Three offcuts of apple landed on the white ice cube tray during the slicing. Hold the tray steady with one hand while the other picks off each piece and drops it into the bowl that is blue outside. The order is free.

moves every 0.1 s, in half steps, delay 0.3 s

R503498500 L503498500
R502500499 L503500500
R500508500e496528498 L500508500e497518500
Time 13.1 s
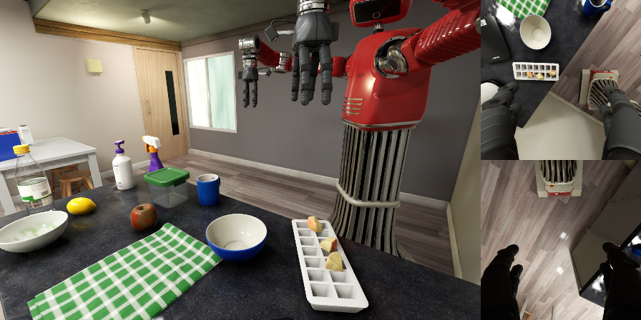C517 R509514504500600500490500400126t518426647i518574647m482574647r482426647e554467572 L534504370500600500510500600126t518574647i518426647m482426647r482574647e609469347

R500520500e493552498 L500520500e494534499
R501534502e492566499 L500534500e494550499
R500538500e490568500 L500540500e494554499
R502548499e489574499 L503546500e494558499
R502556499e489580499 L502554499e496560498
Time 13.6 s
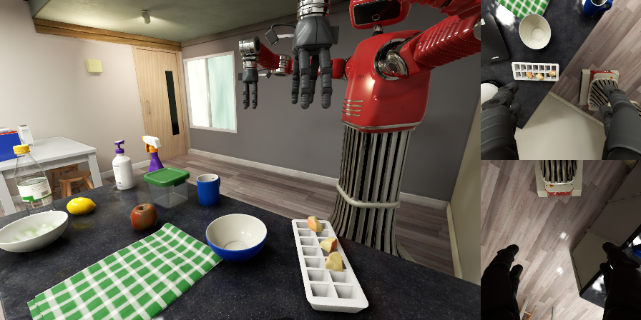C517 R509518504500600500490500400126t518426647i518574647m482574647r482426647e552476571 L534508370500600500510500600126t518574647i518426647m482426647r482574647e608475347

R502554499e490574500 L500554500e497558500
R503548500e490568500 L500548500500500500500e496554498
R503542500500500500500e490560500 L503542500e494550499
R501542502e490560500 L503542500e497550500
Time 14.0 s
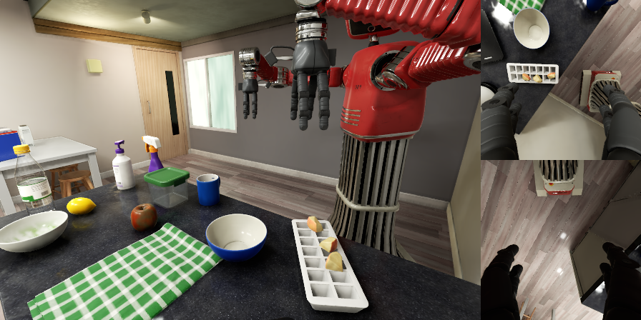C517 R509530504500600500490500400126t518426647i518574647m482574647r482426647e550492572 L533519370500600500510500600126t518574647i518426647m482426647r482574647e607488346

R500542500e490558500 L500542500e497550500
R502544499e490560500 L502544499e497550500
R502540499e489558499 L503540500e497548500
R502534499e490552500 L501534502e496542501
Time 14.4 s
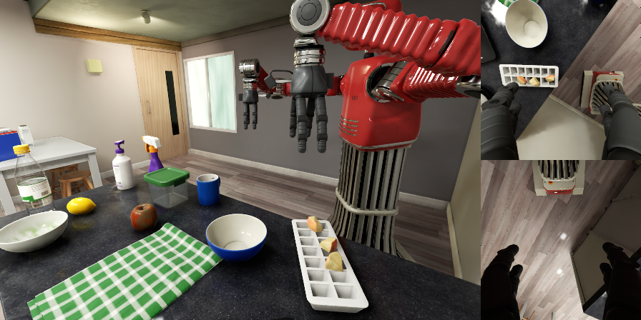C517 R509539504500600500490500400126t518426647i518574647m482574647r482426647e548504572 L533529370500600500510500600126t518574647i518426647m482426647r482574647e607498346

R503534500e490550500 L503534500e496540501
R501534502e490548500 L502534499e497540500
R501534502e490550500 L502534499e497540500
R500532500e490548500 L501532502e497538500
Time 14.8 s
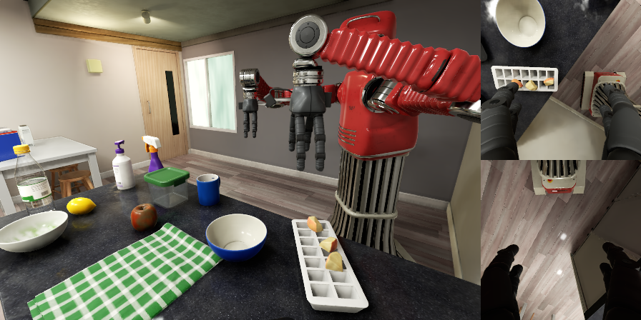C517 R509549504500600500490500400126t518426647i518574647m482574647r482426647e546516572 L533538370500600500510500600126t518574647i518426647m482426647r482574647e606508346

R502532499e489548499 L503534500e497536500
R503534500e487550500 L502536499e500536500
R503536500e487552500 L502536499e500536500
R503536500e487554500 L503536500e500538500
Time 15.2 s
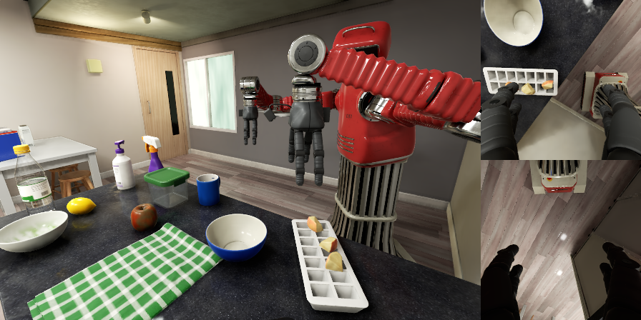C517 R509556504500600500490500400126t518426647i518574647m482574647r482426647e544526572 L533546370500600500510500600126t518574647i518426647m482426647r482574647e606516346

R502536499e487556497 L503536500e502538499
R502534499e486552499 L503534500e502534499
R503524500e484544500 L503526500e500534500
R503512500e488528502 L504514499e500524500
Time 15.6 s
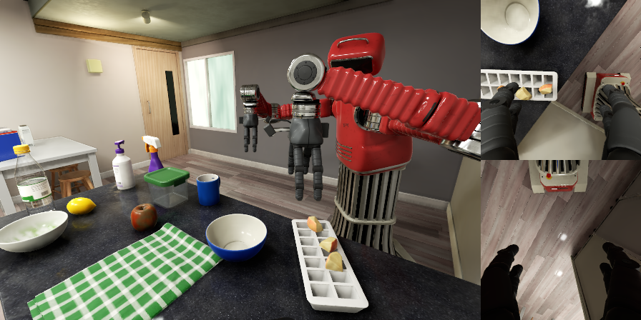C517 R509564504500600500490500400126t518426647i518574647m482574647r482426647e542535572 L533553370501600500510500600126t518574647i518426647m482426647r482574647e606522346

R503502500 Le503508500
L503498500
hold
R500502500500500500500 L500502500500500500500
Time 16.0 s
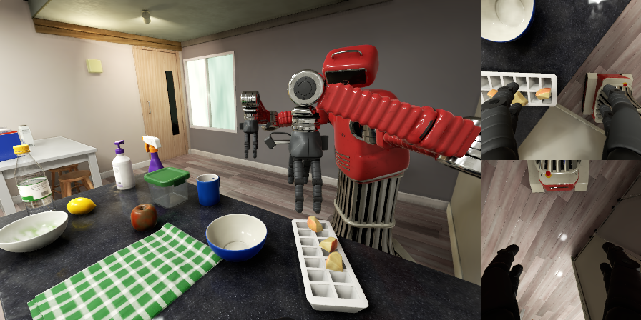C517 R509570504501600500490500400126t518426647i518574647m482574647r482426647e539544572 L534559370500600500510500600126t518574647i518426647m482426647r482574647e606529346

hold
hold
Re500482510
Re501458520
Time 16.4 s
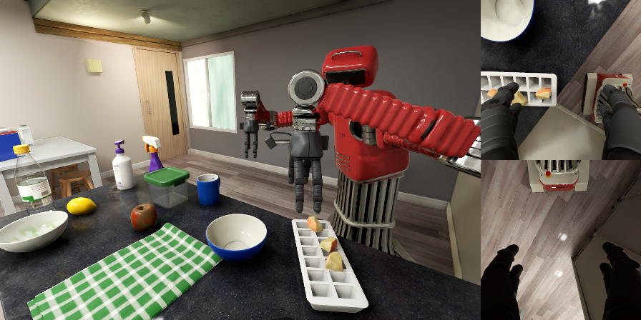C517 R509569504500600500490500400126t518426647i518574647m482574647r482426647e539544572 L534559370500600500510500600126t518574647i518426647m482426647r482574647e607529346

Re502444524
Re504444520
Re505442519
Re506442513
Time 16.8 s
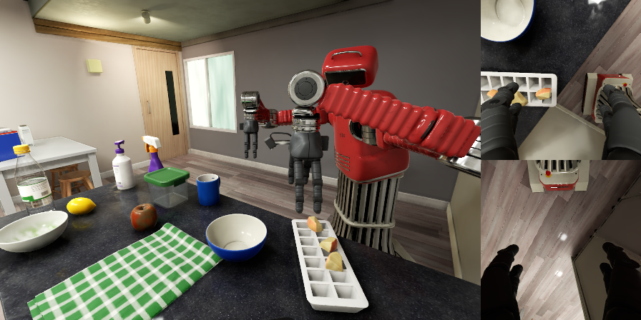C517 R509569504500600500490500400126t518426647i518574647m482574647r482426647e539536575 L534559370500600500510500600126t518574647i518426647m482426647r482574647e607529346

Re509444514
Re509444508 Lt500499500i500501500m500501500r500499500
R503496487496504495500e505460496 L502498496500492500500t500496500i500504500m500504500r500496500
R504494471492508491500e496488480 L504498489500478500500t500493500i500508500m500508500r500492500
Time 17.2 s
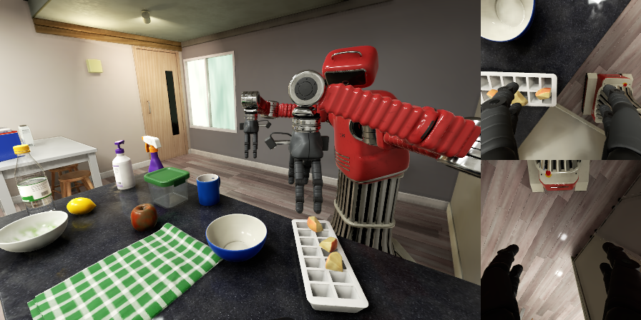C517 R509570504500600500490500400126t518426647i518574647m482574647r482426647e540527578 L534560370500600500510500600126t518574647i518426647m482426647r482574647e607529346

R505494452487514484500e492508471 L503500485500470500500t500492500i500505500m500505500r500495500
R506492444484518480500 L506500485500468500500t500497500i500504500m500504500r500496500
R506494438483520475500 L506500485500466500500t500498500i500504500m500504500r500496500
R506494438483522475500 L503498485500466500500t500499500
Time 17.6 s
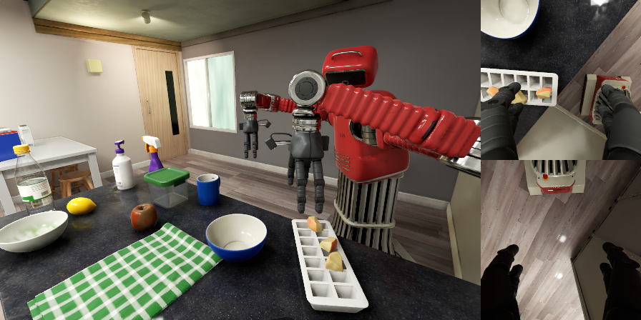C517 R509569501503600498487498401126t518426647i518574647m482574647r482426647e541519577 L534559369500600500502500600123t518570647i518431647m482431647r482569647e607529346

R508494437481522477500 L503498485500466500500t500497500
R506492438481522477500 L504498486500468500500t500497501i500506501m500506501r500494501
R506492438480522475500 L504498486498468501500t500501500i500499500m500499500r500501500
R505494437480522475500e496524470 L504498486500466503500t500501500i500501500m500501500r500499500
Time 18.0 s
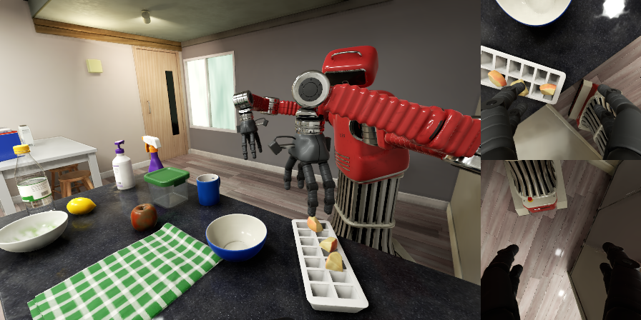C517 R511568488519597484472490405126t518426647i518574647m482574647r482426647e538523568 L535560366500600500478500598112t518565647i518437647m482437647r482563647e609528346

R506494438481520477500 L504498486501468502500t500500499i500498499m500498499r500502499
R508494437481520477500 L504500486500468500500
R509496438481522477500 L503500485500468500500
R508494437481522474500 L503498485500466500500
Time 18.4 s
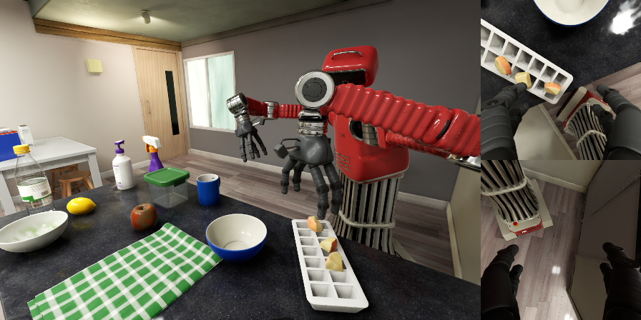C517 R512567474532589467455484412126t518426647i518574647m482574647r482426647e537529561 L535560363500600500455500589110t518564647i518438647m482438647r482562647e611528346

R508492440483522475500 L504498486500468500500
R508494437480522475500e501530479 L504500486500466500500
R506496438481522477500 L504500486500466500500
R509496438481522477500 L506498485500468500500
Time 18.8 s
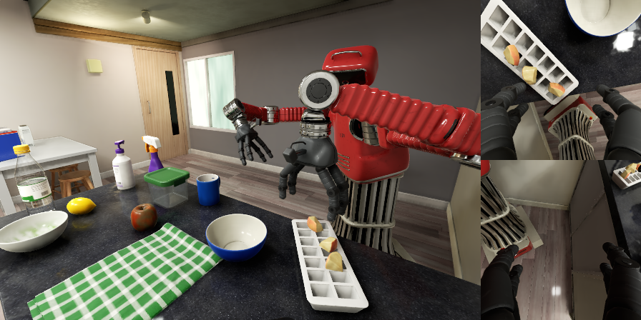C517 R514566458541575449437483424126t518426647i518574647m482574647r482426647e537537554 L536560359500600500433500574109t518563646i518437647m482437647r482563647e613527346

R509494436480522475500 L505498483500468500500
R508494437480522475500 L503498485500466500500
R508494437481522477500 L501500486500466500500
R509494438481522477500 L504502486500468500500
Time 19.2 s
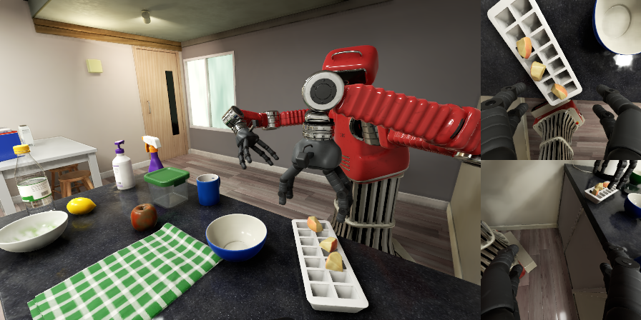C517 R515565446544562434425485436126t518426647i518574647m482574647r482426647e537541551 L536561357500600500419500558110t518563646i518437646m482437646r482563646e614526346

R511494437480522475500e508538481 L506504488498468501500e506504501
R511496437481522474500 L504506486498466501500
R511496437483522475500 L504508486500468500500
R514498435481522477500 L504514486500470500500
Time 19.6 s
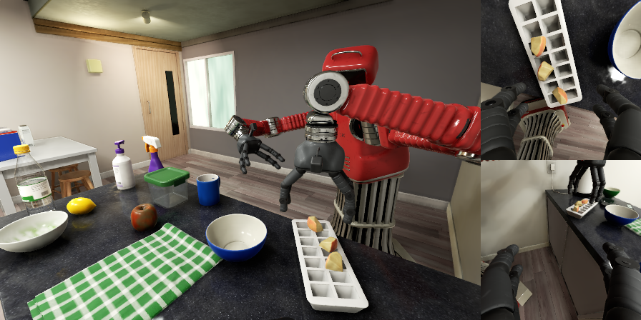C517 R517563431541541419412493453126t518426647i518574647m482574647r482426647e539552545 L537562353500600500406500533110t518563646i518437646m482437646r482563646e615526346

R512500436481522477500 L504522489500480500500
R514502435481522477500 L502526493
R517506426485518481500e519526456 L502518496
R521510415490512488500e519510438
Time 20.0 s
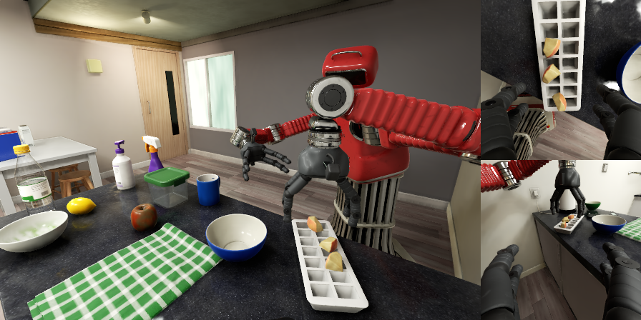C517 R519563417533523409406505467126t518426647i518574647m482574647r482426647e543561539 L537565350500600500401500512110t518563646i518437646m482437646r482563646e617526346

R519508425
R516508443
R507502471e507492474
Re501492492
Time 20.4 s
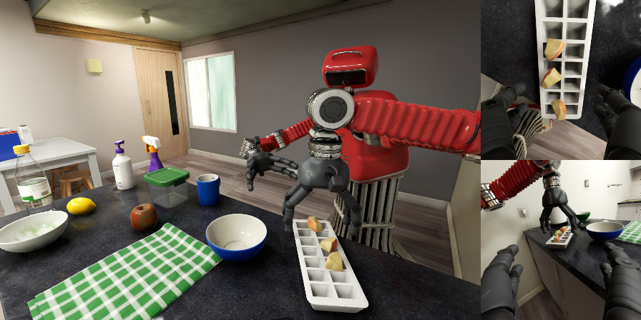C517 R522564401525511404404514476126t518426647i518574647m482574647r482426647e547565527 L537568350500600500401500510110t518563646i518437646m482437646r482563646e618526346

hold
hold
R503500500
hold
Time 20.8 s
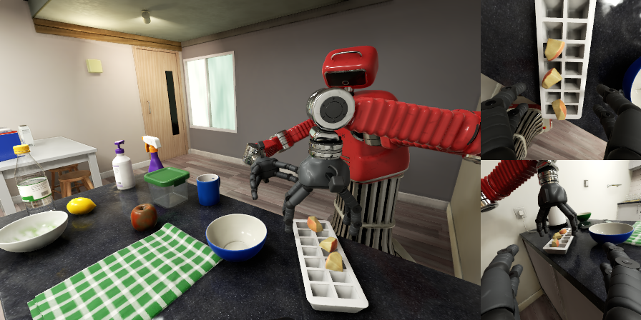C517 R523565395525511404404513477126t518426647i518574647m482574647r482426647e548563524 L537568350500600500401500510110t518563646i518437646m482437646r482563646e618526346

hold
R503496500 L503496500
hold
R503496500
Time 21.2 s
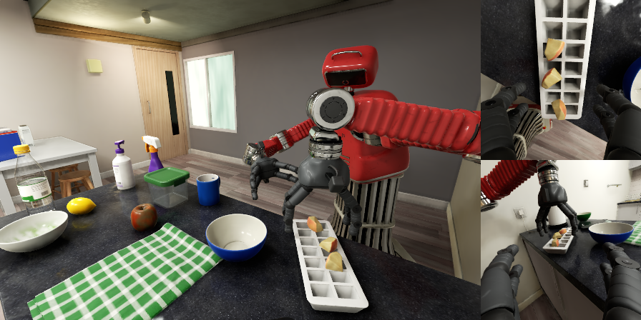C517 R523566395525511404404513477126t518426647i518574647m482574647r482426647e548564524 L537568350500600500401500510110t518563646i518437646m482437646r482563646e618525346

hold
hold
L498510501t500496500i500503500m500503500r500497500
L497524503t500493500i500506500m500506500r500494500
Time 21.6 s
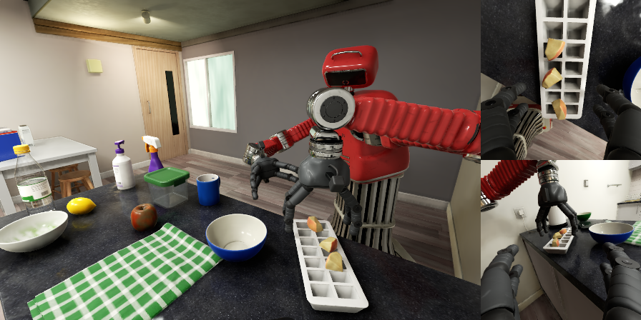C517 R524565395525511404404513477126t518426647i518574647m482574647r482426647e548564524 L537568350500600500401500510110t518563646i518437646m482437646r482563646e618525346

L498534501t500490500i500509500m500509500r500491500
L500532500t500490500i500511500m500511500r500489500
L500524500500500500500i500505500m500505500r500495500
L500514500t500496500i500505500m500505500r500495500
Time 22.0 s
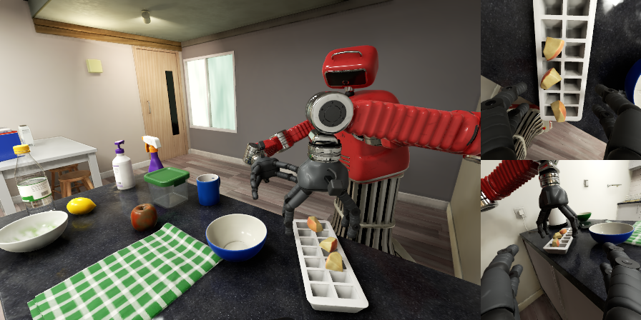C517 R524565395525511404404513477126t518426647i518574647m482574647r482426647e548564524 L537572350500600500401500510100t518558646i518442646m482442646r482559646e618525346

Lt500505501i500505501m500505501r500496501
L503504500t500501501i500511501m500511501r500490501
Lt500497501i500513500m500513500r500487500
Lt500491500i500517499m500517499r500482499
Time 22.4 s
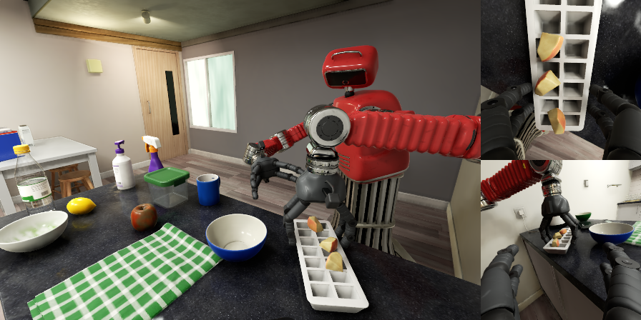C517 R524565395525511404404513477126t518426647i518574647m482574647r482426647e548563524 L537576350500600500401500510087t518551646i518448646m482448646r482551646e618525346

L500498500t500491500r500481499
hold
hold
Lm500516499
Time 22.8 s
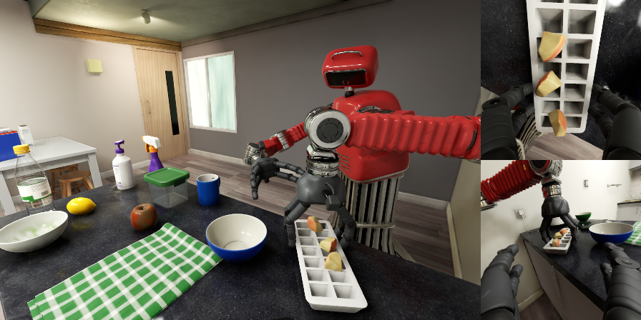C517 R524565395525511404404513477126t518426647i518574647m482574647r482426647e548564524 L537577350500600500401500510083t518552647i518453647m482452647r482550646e618525346

hold
L497498505500498500500
L491498515500496500500
L485498525500490500500
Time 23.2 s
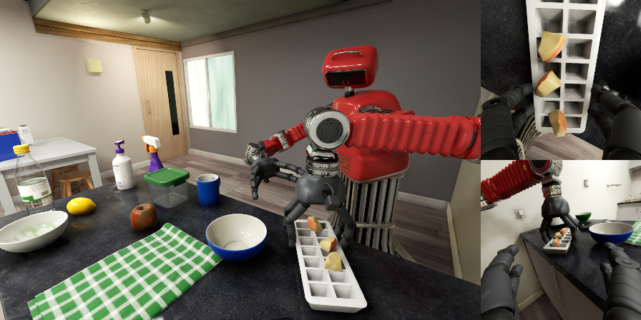C517 R524565395525511404404513477126t518426647i518574647m482574647r482426647e548564524 L537577350500600500401500510083t518552647i518453647m482452647r482550646e618525346

L479498535500486500500
L474498544500484500500
L469498551500482500500
L469498551500482500500
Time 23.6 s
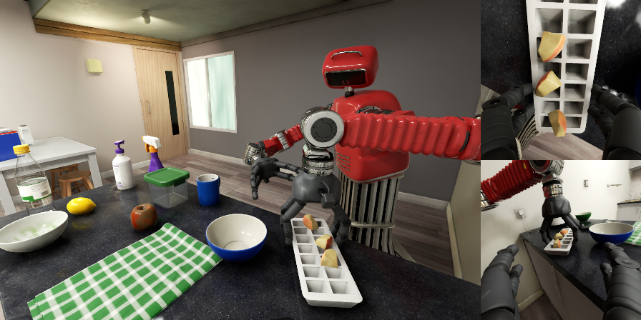C517 R524565395525511404404513477126t518426647i518574647m482574647r482426647e548563524 L535577353500600500400500507083t518552647i518453647m482452647r482550646e616526346

L469498551500482500500
L469496551501482502500
L468498549501482502500
L473498546500484500500
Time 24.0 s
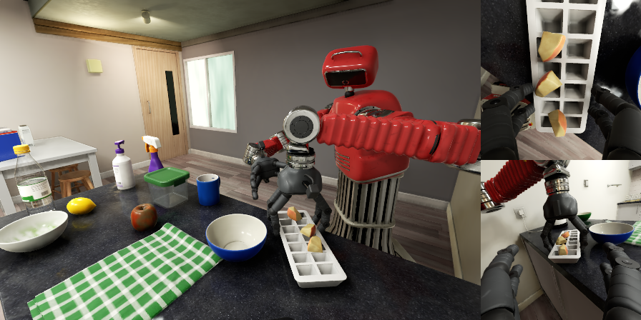C517 R524565395525511404404513477126t518426647i518574647m482574647r482426647e548564524 L528577363500600500400500494083t518552647i518453647m482452647r482550646e608528346

L476496540500486500500
L483496530500488500500
L490496519500492500500
hold
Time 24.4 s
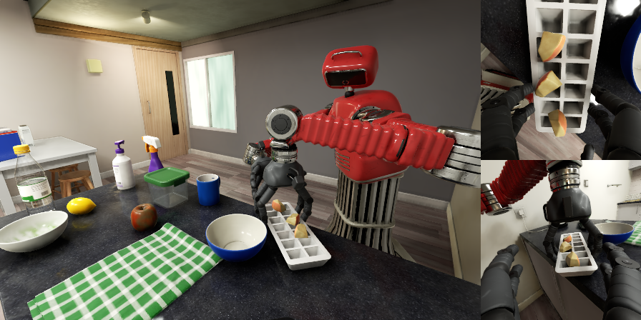C517 R524565395525511404404513477126t518426647i518574647m482574647r482426647e548563524 L521577374500600500402500480083t518552647i518453647m482452647r482550646e596533347

L500498503
hold
hold
R500500500
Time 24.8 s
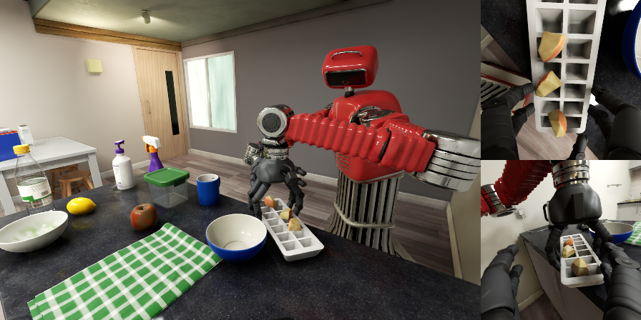C517 R524565395525511404404513477126t518426647i518574647m482574647r482426647e548563524 L519577378500600500403500475083t518552647i518453647m482452647r482550646e593534348

R499506498e499498498
R499510498499500498500
R499510498
R500508500
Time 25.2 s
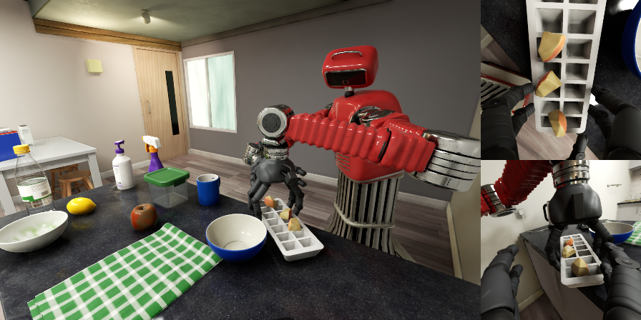C517 R523566395525511404404513477126t518426647i518574647m482574647r482426647e548563524 L519577378500600500403500475083t518552647i518453647m482452647r482550646e593534348

R502504499
R503502500
hold
R500502500
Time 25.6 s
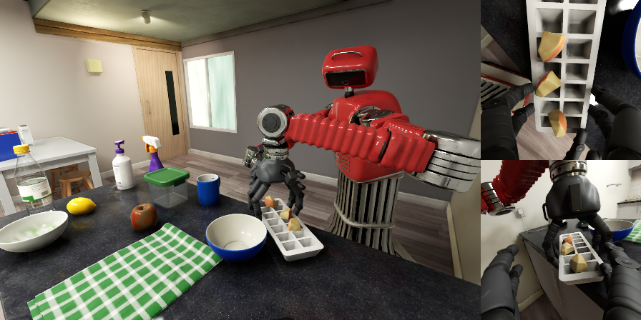C517 R523568395525510404404514477126t518426647i518574647m482574647r482426647e548565523 L519577378500600500403500475083t518552647i518453647m482452647r482550646e593534348

hold
Rm500502499
hold
Rm500503499
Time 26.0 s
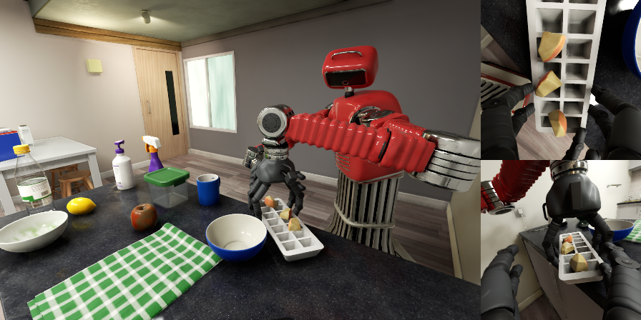C517 R523568395525510404404513477126t518426647i518574647m482572647r482426647e549565523 L519577378500600500403500475083t518552647i518453647m482452647r482550646e593534348

Lt500496500i500507500m500507500r500491500
Rm500504499 Lt500499500i500500501m500500501r500500501
Lt500501500i500499500m500499500r500501500
Rm500504498
Rm500504498 Lt500501500i500499500m500499500
Lt500501500i500499500m500499500r500501500
Rm500505498 Lt500505500i500495500m500495500r500504500
Lt500505500i500492500m500492500r500507500
Lt500503500r500505500
Lr500501500
Lt500499500
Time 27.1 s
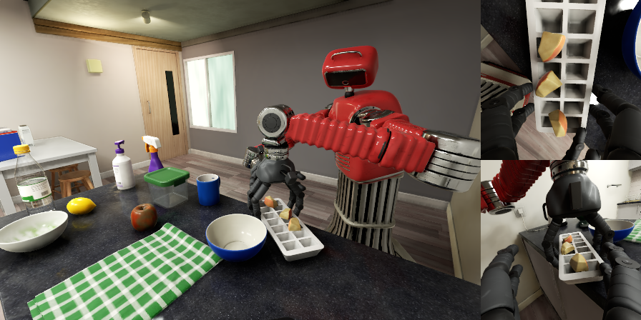C517 R523568395525510404404513477126t518426647i518574647m482573647r482426647e549565523 L519577378500600500403500475093t518557647i518448647m482448647r482555646e593534348

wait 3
L500494500
L500488500
L500478500
L502468499
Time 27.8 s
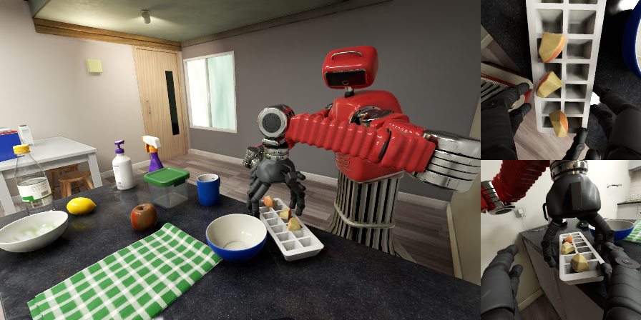C517 R523568395525510404404513477126t518426647i518574647m482574647r482426647e549565523 L519577378500600500403500475099t518557647i518443647m482443647r482558646e593534348

L502462499
L501462502
L501472502
hold
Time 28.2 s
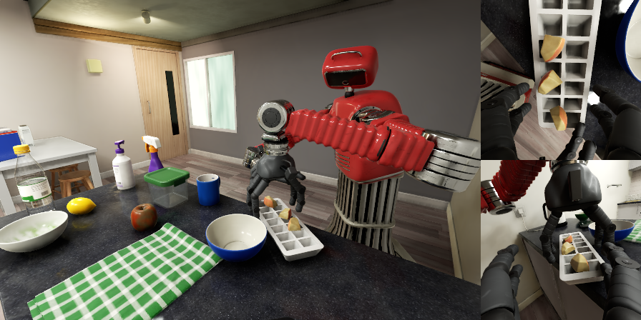C517 R523568395525510404404513477126t518426647i518574647m482574647r482426647e549565523 L519573378500600500403500475099t518557647i518443647m482443647r482558646e593534348

L502496499
hold
hold
L506494495500508500500t500497500i500502500m500503500r500496500
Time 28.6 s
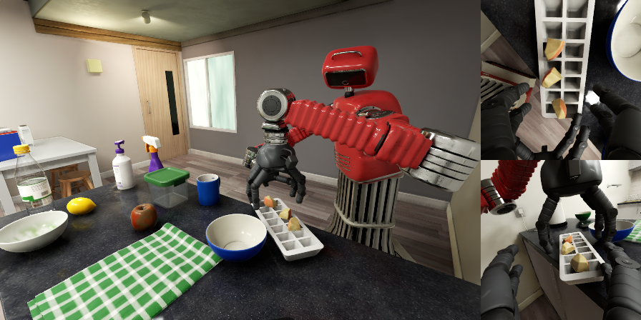C517 R523568395525510404404513477126t518426647i518574647m482574646r482426647e549565523 L519568378500600500403500475099t518557647i518443647m482443647r482558646e591534349

L509490492500518500500t500493500i500506500m500506500r500493500
L514486491500524500500t500490500i500509500m500509500r500490500
Rm500503499 L514486491500524500500t500491500i500511500m500510500r500489501
L515486490500524500500t500494500i500511500m500511500r500489501
Rm500502499 L514486491500526500500t500496500i500511500m500511500r500488500
